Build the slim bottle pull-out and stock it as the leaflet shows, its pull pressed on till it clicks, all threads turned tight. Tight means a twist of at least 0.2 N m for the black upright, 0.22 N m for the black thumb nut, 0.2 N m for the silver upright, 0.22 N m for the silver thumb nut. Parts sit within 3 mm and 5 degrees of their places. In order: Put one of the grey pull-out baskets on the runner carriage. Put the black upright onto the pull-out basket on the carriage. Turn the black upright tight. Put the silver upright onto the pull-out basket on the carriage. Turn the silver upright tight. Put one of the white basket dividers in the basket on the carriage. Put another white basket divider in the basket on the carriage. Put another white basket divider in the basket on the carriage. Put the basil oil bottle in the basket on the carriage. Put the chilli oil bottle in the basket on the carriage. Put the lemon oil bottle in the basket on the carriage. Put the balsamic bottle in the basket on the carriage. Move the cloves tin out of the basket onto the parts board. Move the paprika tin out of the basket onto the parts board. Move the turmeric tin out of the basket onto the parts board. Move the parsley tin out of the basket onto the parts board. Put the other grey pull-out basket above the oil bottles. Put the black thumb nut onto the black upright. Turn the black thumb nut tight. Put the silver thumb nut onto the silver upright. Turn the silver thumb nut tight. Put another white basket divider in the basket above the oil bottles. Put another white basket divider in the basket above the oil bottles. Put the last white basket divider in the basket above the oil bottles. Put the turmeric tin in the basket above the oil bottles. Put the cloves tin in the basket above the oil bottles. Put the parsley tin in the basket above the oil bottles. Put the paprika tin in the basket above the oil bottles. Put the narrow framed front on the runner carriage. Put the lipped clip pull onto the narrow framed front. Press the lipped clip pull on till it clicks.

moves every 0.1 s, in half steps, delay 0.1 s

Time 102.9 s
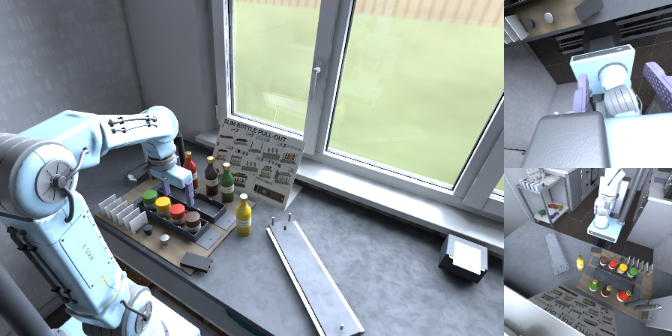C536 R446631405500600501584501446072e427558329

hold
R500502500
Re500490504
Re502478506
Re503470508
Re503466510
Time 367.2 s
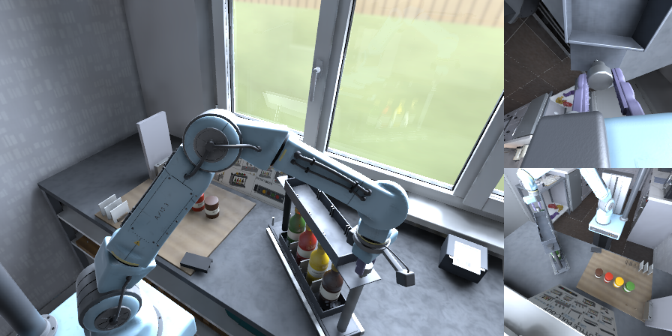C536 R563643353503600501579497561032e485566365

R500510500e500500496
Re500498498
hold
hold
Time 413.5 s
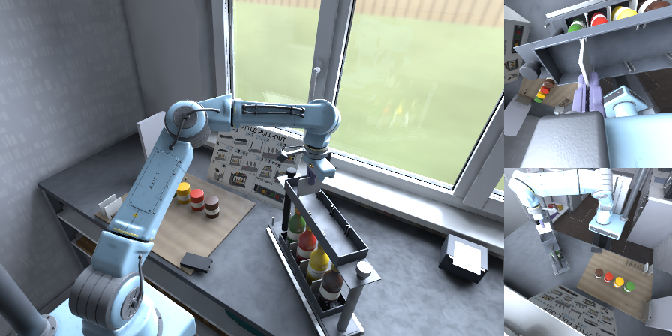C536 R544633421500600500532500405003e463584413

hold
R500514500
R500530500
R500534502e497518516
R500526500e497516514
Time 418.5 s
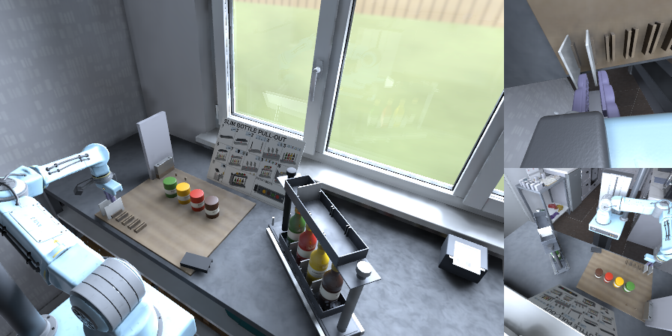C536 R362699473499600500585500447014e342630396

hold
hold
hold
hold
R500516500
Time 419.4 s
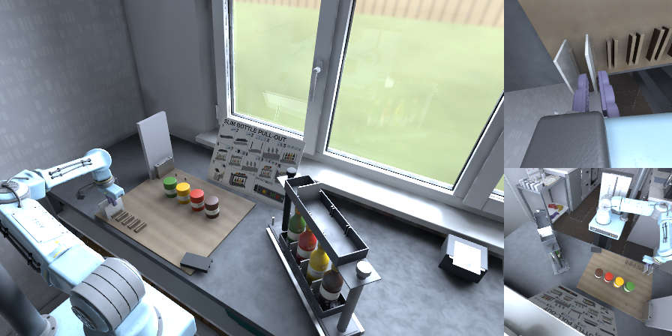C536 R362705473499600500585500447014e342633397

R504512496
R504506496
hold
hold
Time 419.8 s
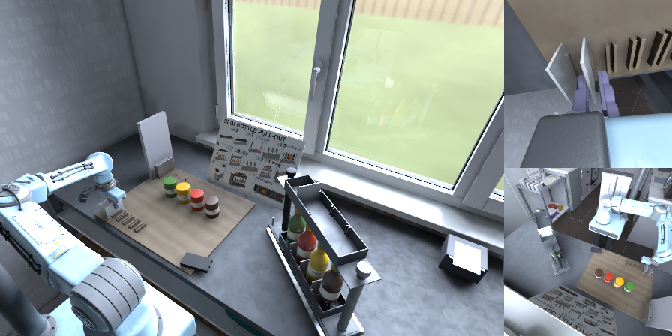C536 R363707473499600500585500447014e342637397

hold
R500500500500500500486
hold
hold
hold
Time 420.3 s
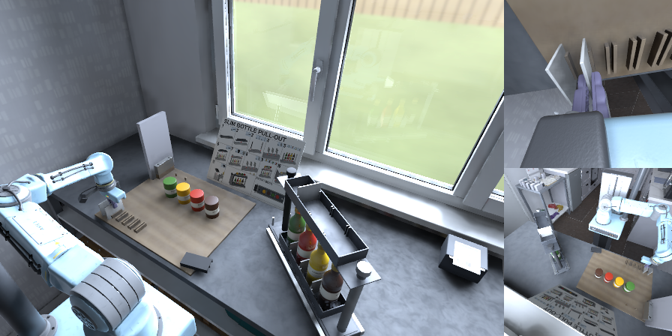C536 R363707473499600500585500447004e342637397

hold
hold
R500490500
R500472500
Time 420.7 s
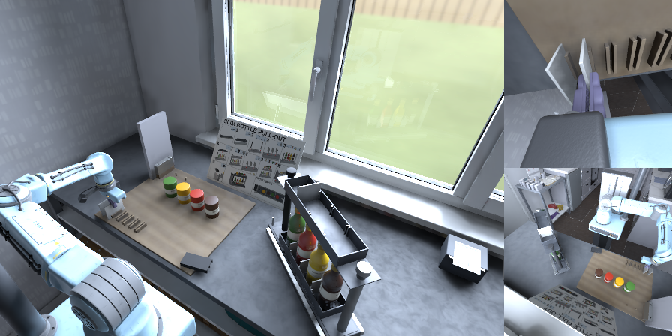C536 R363707473499600500585500447003e342637397

R502448498
R508426497
R533418487500504500500e508440495
R571426472500508500500e511440493
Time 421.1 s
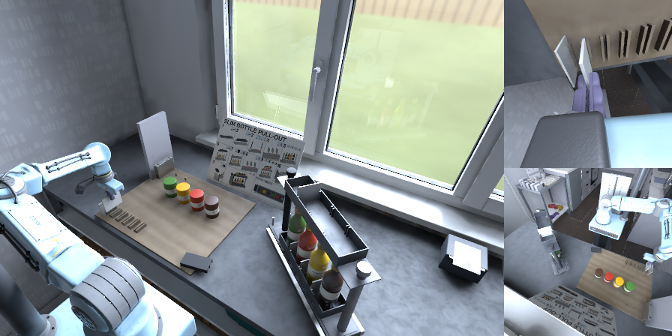C536 R365694472499600500585501447003e343628396

R595438462500510500500e516436495
R606446458498510500500e522440502
R610450459498512500500e527444508
R610452459498512500500e531444511
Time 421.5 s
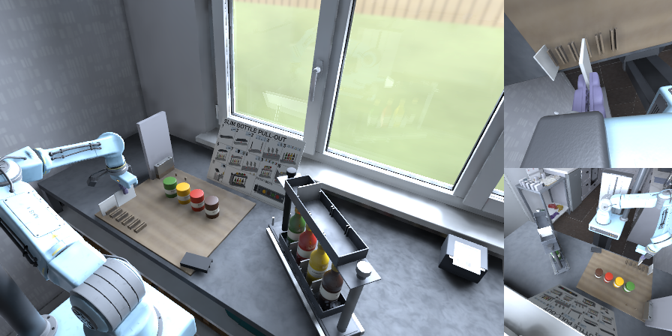C536 R386681464499600500580501440003e346615395

R610454457500512498500e537444513
R612452457500512498500e543444515
R612452459498512500500e549446520
R610452459498512500500e554448522
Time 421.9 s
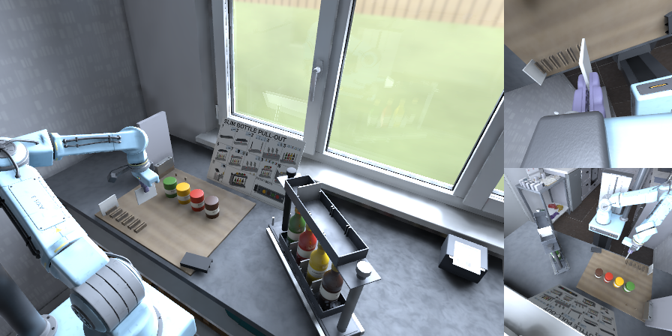C536 R410670455499600500574501433003e354602397

R610452457500512500500e559448521
R610452457500510500500e563448521
R610452459500510500500e568450522
R610452461500512498500e571454520
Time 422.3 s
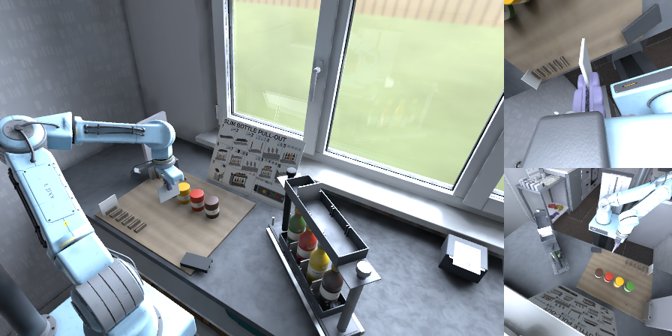C536 R435659446499600500568501427003e367590402

R608452460498512498500e575456516
R608452458498512500500e579458516
R608452458500512500500e581462515
R610450461500512500500e585464511
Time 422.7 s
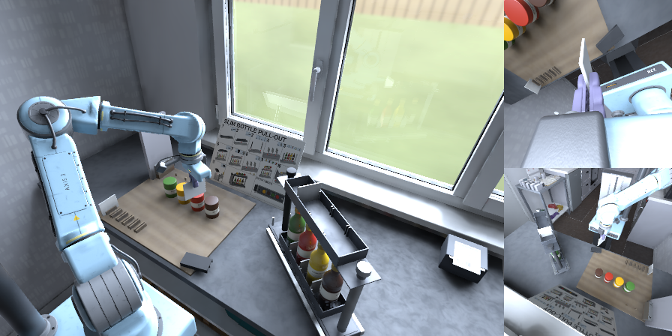C536 R459648437499600500561500421003e384580406

R608452460500510500500e588468507
R608454460500512498500e588472505
R608452460500512498500e590476503
R608452460500512500500e592480501
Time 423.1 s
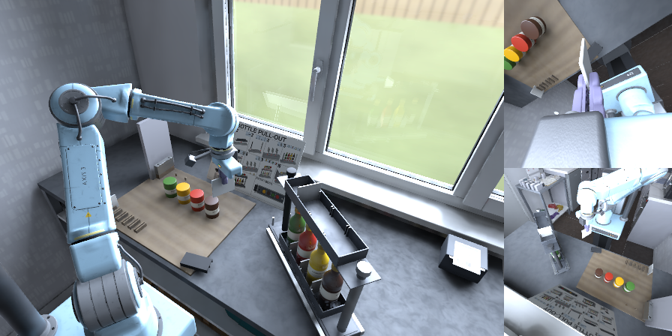C536 R484637428500600500554500416003e404573408

R610452459502512500500e596482498
R610452459502512500500e599488496
R610452461500512498500e599494494
R610456461500512498500e601500492
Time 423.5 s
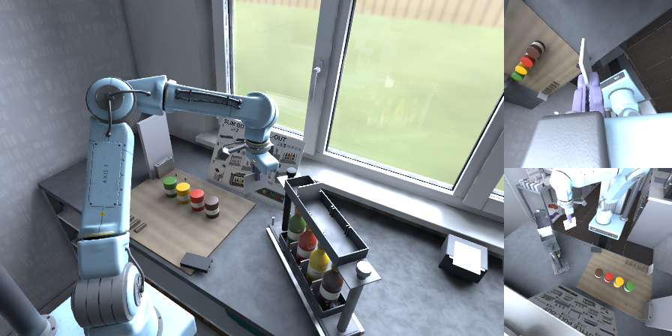C536 R508627419500600500546500411003e425569407

R614470459500512500500e607508495
R616494455500512500500e613522497
R610516459500512498500e606532499
R601528462502510498500e598538500
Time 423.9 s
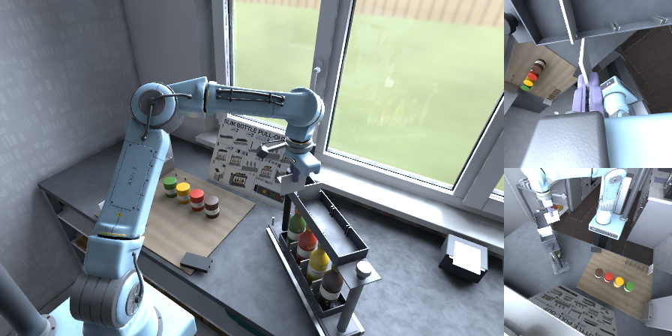C536 R533622409500600500538500407003e449571406

R583530471502508498500
R560528479500508500500
R533518489
R512508495
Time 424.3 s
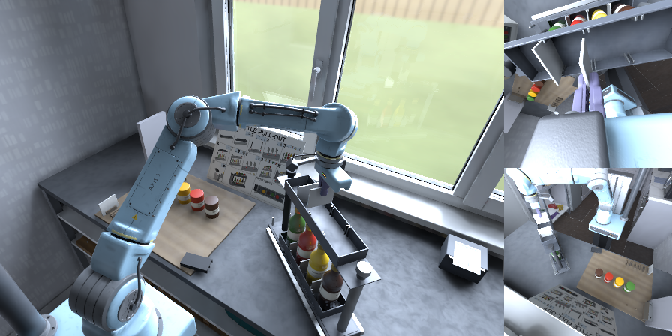C536 R550628403500600500532500405003e467578405

hold
hold
R500500502
hold
hold
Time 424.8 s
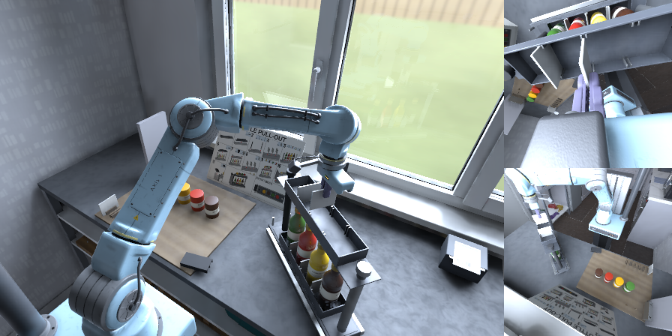C536 R550629403500600500532500405003e469579405

hold
R500508500
R502516500
R502518500
R500518500
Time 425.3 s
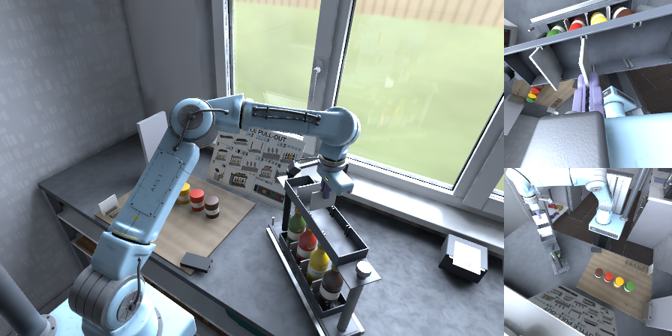C536 R550630403500600500532500405003e469580406

hold
R500504502
R500500500
hold
R500502500
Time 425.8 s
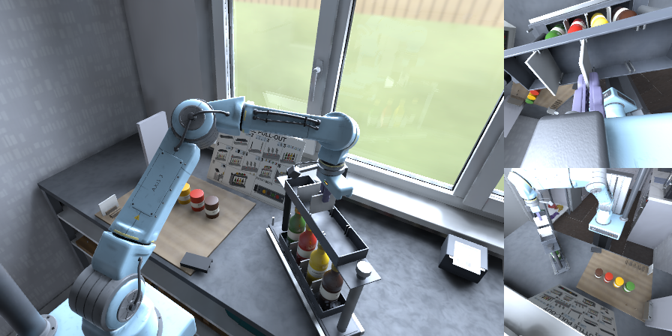C536 R550633403500600500532500405003e469580406

R500516500
R500528500
R500532500e499516514
R500526500e499516514
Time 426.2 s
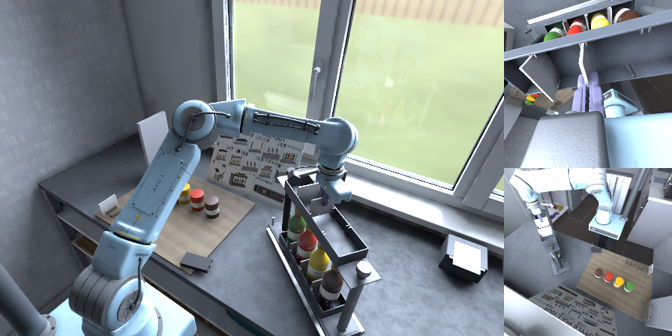C536 R551637403500600500532500405003e469581407

R500516500
hold
hold
hold
R500500500500500500510
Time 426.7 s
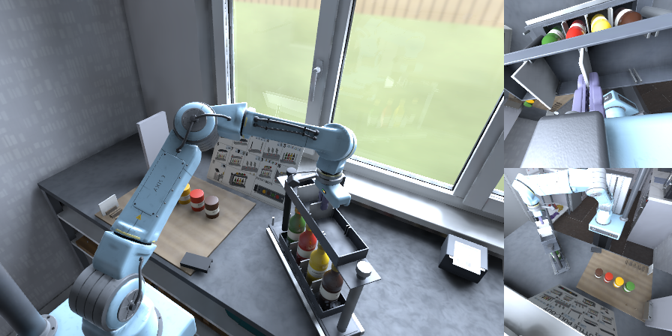C536 R551640403500600500532500405003e469584409

R500500500500500500508
hold
hold
R500492502
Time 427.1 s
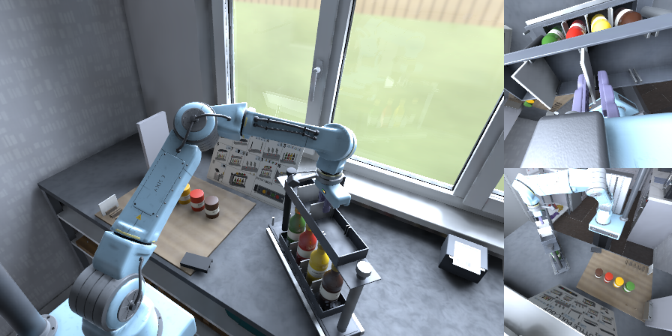C536 R551640403500600500532500405014e469584409

R500476504
R491454507
R479432510500498500500
R450444520500494500500e450466494
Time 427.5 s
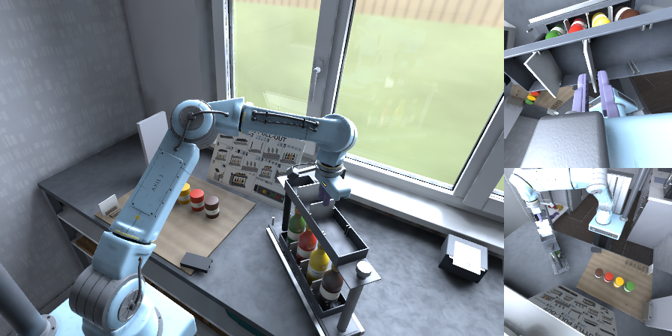C536 R549633404500600500532500405014e468581408

R413490533500490500500e414472517
R388528545500488500500e391480527
R384542545500488500500e390486525
R386542541500490502500e394492520
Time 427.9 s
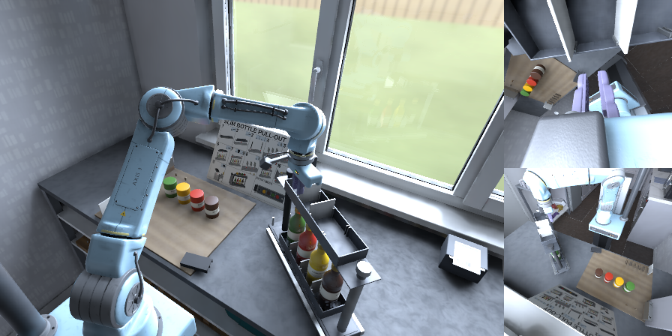C536 R530632412500600501539500408014e451575410

R386544543498490502500e394498516
R386544543498488500500e397504512
R386544543500488500500e395508508
R388542543500488500500e399512504
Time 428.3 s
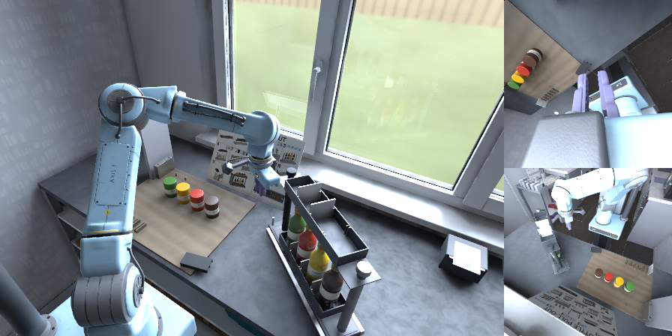C536 R504641421500600500547500412014e428574413

R388542543500488502500e402516502
R386542543500488502500
R386544543500488500500
R388542541500490500500e406530490
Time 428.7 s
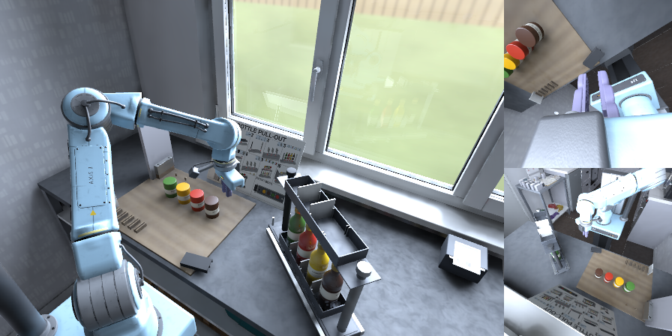C536 R479651431500600500555500416014e405577413

R388544543500490500500e406536490
R388542543500488500500e411536485
R388542543500488502500e415538481
R388542545500488502500e419540479
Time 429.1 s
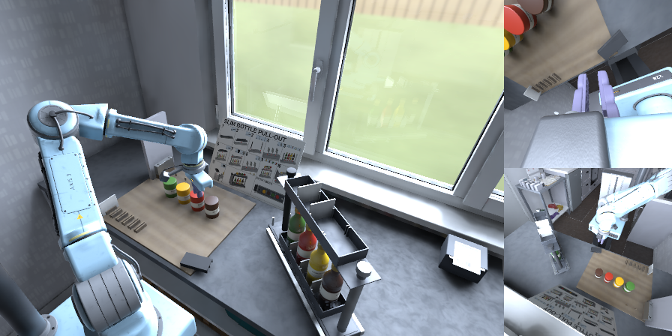C536 R454660440500600500562500421014e384585411

R388544545500488500500e424542478
R388544543500488500500e426544474
R386544543500488500500e432548474
R388542545500490500500e438548475
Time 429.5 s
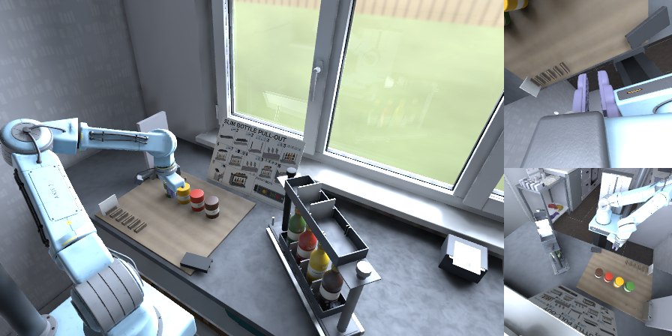C536 R429670450500600500569500427014e367594406

R388542545500490500500e444548475
R388542545500488500500e450550478
R388542545502488502500e455552480
R390542545502488502500e461552483
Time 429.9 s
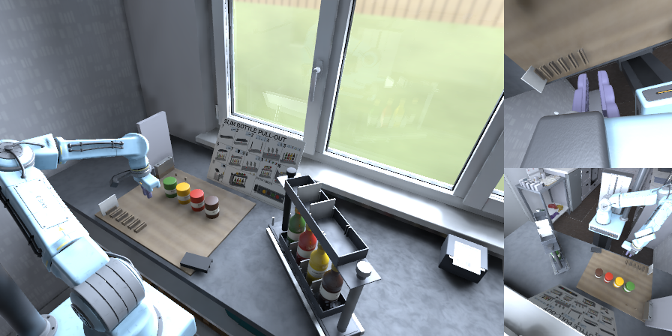C536 R403680460500600500575500433014e354605400

R388542545500488500500e467554487
R386542545500490500500e471554490
R386544545502490502500e478554496
R394540544502488502500e486552503
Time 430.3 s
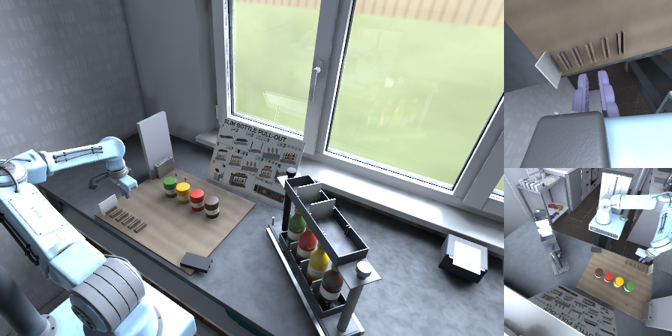C536 R378689469500600499580500440014e346618397

R398538542502488500500e490552505
R417532535502492500500e495542508
R440522527500494500500e501530510
R465512517e503518510
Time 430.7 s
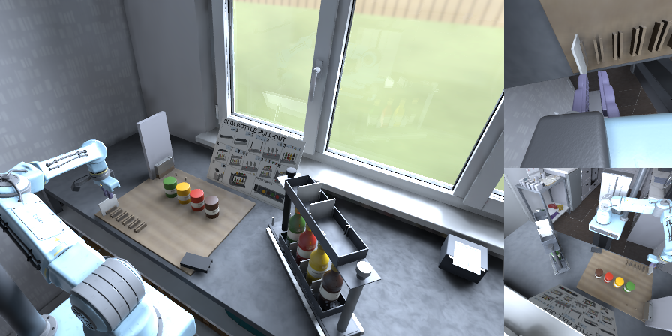C536 R357697477500600500584500446014e344628398

Re502506504
R500500502502500502500
hold
hold
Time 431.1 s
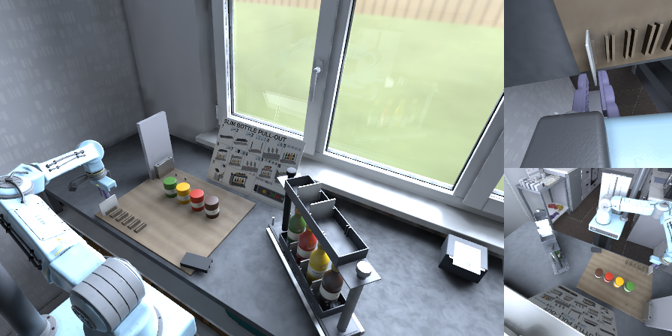C536 R354698478499600500585501447014e344631399

hold
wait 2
R500516500
R500532500
R500538500
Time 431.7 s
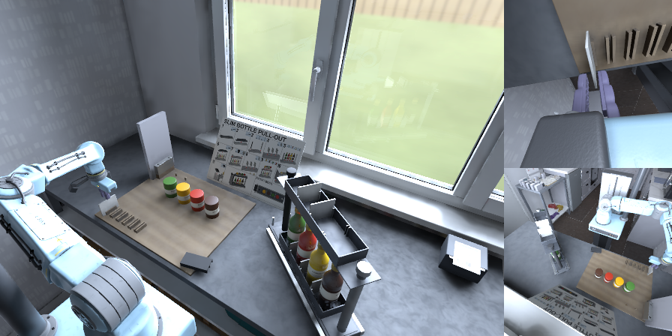C536 R355701478499600500585501447014e344631399

R502532500
R504522498
R506514496
hold
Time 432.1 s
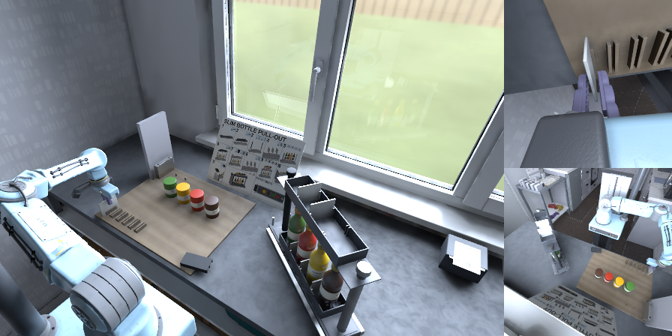C536 R355707478499600500585501447014e344635400

hold
hold
R500500500500500500486
hold
R500500500
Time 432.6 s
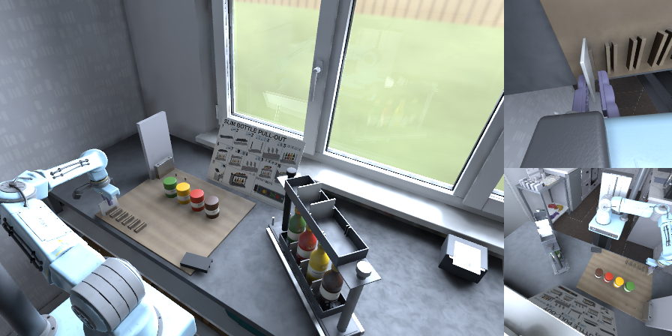C536 R355707478499600500585501447014e344636400

hold
hold
hold
R500490500
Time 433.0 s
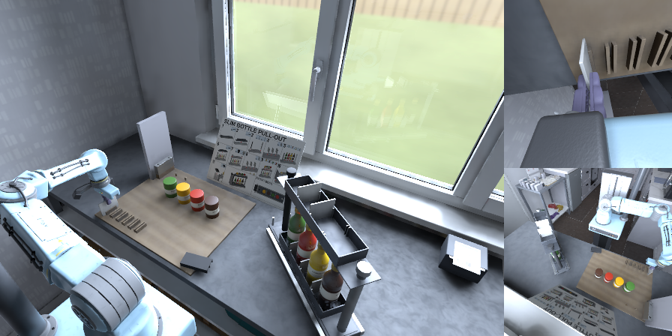C536 R356707477499600500585501447003e344636400

R500472500e498486494
R504448498e500472496
R510424495e503448490
R536418481500504500500e503436486
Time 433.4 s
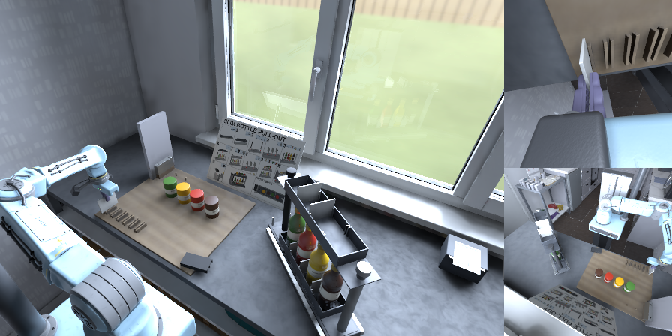C536 R356701477499600500585501447003e344632399

R573428464498508500500e504432478
R598444452498510500500e509434483
R608450449500510498500e513436487
R611454447498510498500e517442491
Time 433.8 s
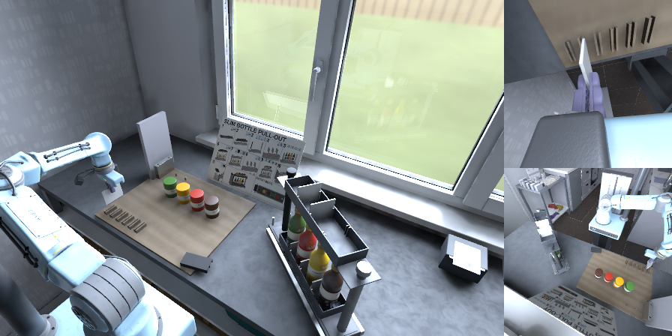C536 R370685471499600500582501443003e345618395

R613456447498510500500e524442498
R613456447498512500500e530442502
R611456447498512498500e534444505
R613456447500510498500e541444509
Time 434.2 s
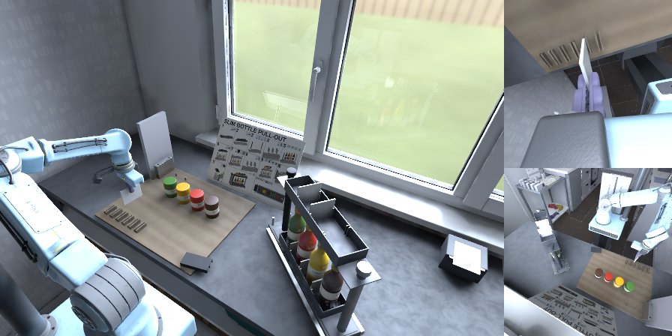C536 R394675460499600500577501436003e350605394

R611458447500510500500e545446512
R611456447498512500500e551446514
R610456449498512498500e557448517
R612456449500510498500e563448517
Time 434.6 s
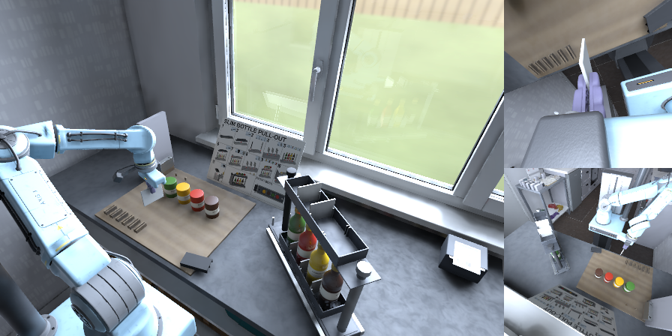C536 R419665448499600500571501430003e360592396

R610456449500510500500e567450517
R610456449500512500500e571454516
R610456451500512500500e575456514
R610454449498510500500e581456513
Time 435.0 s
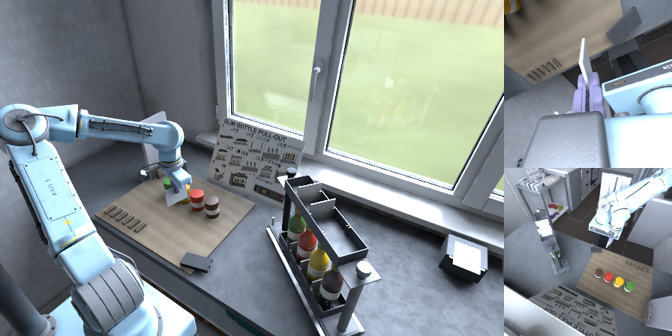C536 R444655437499600501565501424003e375581400

R608456451498510498500e581460511
R608456451500510498500e584464509
R610456451500512500500e588466507
R610454449500512500500e592470503
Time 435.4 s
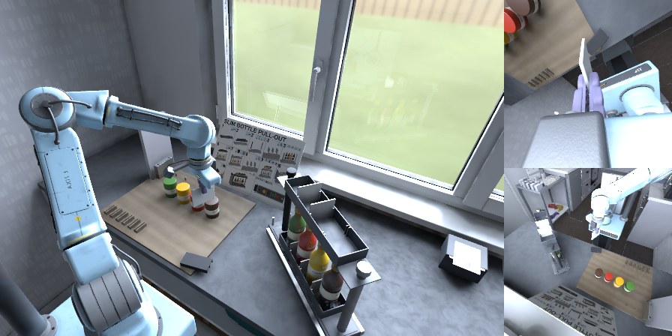C536 R468645426500600500559500419003e393572402

R608456451500510500500e590474501
R610454449500510498500e594478498
R610456451500512498500e595482496
R610456451500512500500e599488494
